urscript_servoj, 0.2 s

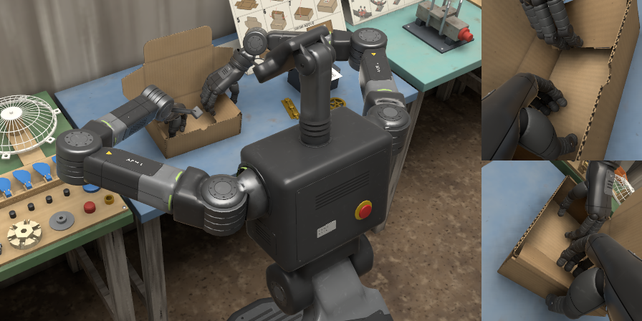R joints 100 38 -92 89 112 -56 -43, 543 -78 48, 5 0 -100, 8 100 1, 43, tips 15 18 124, 21 76 125, 4 77 125, -12 74 121, -28 76 109. L joints 104 39 -103 103 75 -43 25, 540 72 17, 0 -1 -100, -69 72 -1, 43, tips 15 -18 124, 21 -75 125, 4 -76 125, -12 -77 122, -27 -79 109. Torso joints 172. Base. Camera -655 684 1211, 59 -41 -69, -55 -84 3
servoj([1.7409, 0.6560, -1.6102, 1.5474, 1.9462, -0.9759, -0.7459]) # right
rq_move(140) # right
set_thumb([0.015, 0.018, 0.124]) # right
set_index([0.021, 0.076, 0.125]) # right
set_middle([0.004, 0.077, 0.125]) # right
set_ring([-0.012, 0.074, 0.121]) # right
set_little([-0.028, 0.076, 0.109]) # right
servoj([1.8115, 0.6849, -1.8058, 1.8022, 1.3025, -0.7561, 0.4440]) # left
rq_move(141) # left
set_thumb([0.015, -0.018, 0.124]) # left
set_index([0.021, -0.075, 0.125]) # left
set_middle([0.004, -0.076, 0.125]) # left
set_ring([-0.012, -0.077, 0.122]) # left
set_little([-0.027, -0.079, 0.109]) # left
set_torso([0.172])
set_base([0.000, 0.000, 0.0000])

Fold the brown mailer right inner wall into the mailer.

servoj([1.7439, 0.7279, -1.6438, 1.6901, 1.7822, -0.8127, -0.6881]) # right
rq_move(167) # right
set_thumb([0.016, 0.026, 0.123]) # right
set_index([0.021, 0.073, 0.125]) # right
set_middle([0.004, 0.075, 0.125]) # right
set_ring([-0.012, 0.072, 0.121]) # right
set_little([-0.028, 0.073, 0.109]) # right
servoj([1.7982, 0.6851, -1.8146, 1.8006, 1.2851, -0.7474, 0.4489]) # left
rq_move(148) # left
set_thumb([0.015, -0.021, 0.124]) # left
set_index([0.021, -0.075, 0.126]) # left
set_ring([-0.012, -0.076, 0.122]) # left
set_little([-0.027, -0.078, 0.109]) # left
set_base([0.000, 0.000, 0.0002])
